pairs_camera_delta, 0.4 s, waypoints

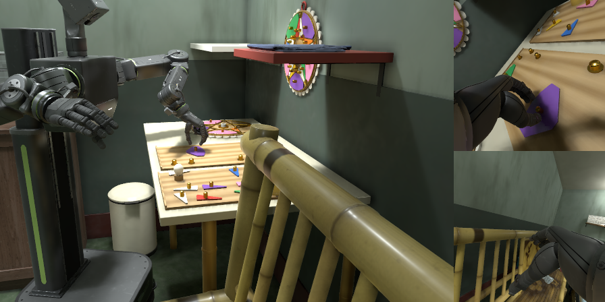R -226 -28 713, 71 69 13, 45 -31 -83, 81, tips 13 -10 103, 18 89 104, 3 90 105, -11 90 102, -24 88 86. L -119 -35 1467, 0 96 29, -100 -2 5, 29, tips 13 -19 105, 20 -59 106, 6 -61 106, -9 -34 55, -18 -33 50. Base. Camera 437, 1 -96 -29

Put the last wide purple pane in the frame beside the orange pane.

R: position x=+0 y=+0 z=+0 index index_x=+0 index_y=+0 index_z=+0 middle middle_x=+0 middle_y=+0 middle_z=+0 ring ring_x=+0 ring_y=+0 ring_z=+0 | L: position x=-1 y=+19 z=+8 grip=-19 thumb thumb_x=+0 thumb_y=-9 thumb_z=+0 index index_x=+0 index_y=+10 index_z=+0 middle middle_x=+0 middle_y=+11 middle_z=+0 ring ring_x=+0 ring_y=+0 ring_z=+0 little little_x=+0 little_y=+0 little_z=+0 | base forward=+0 left=+0 turn_left=+0.0
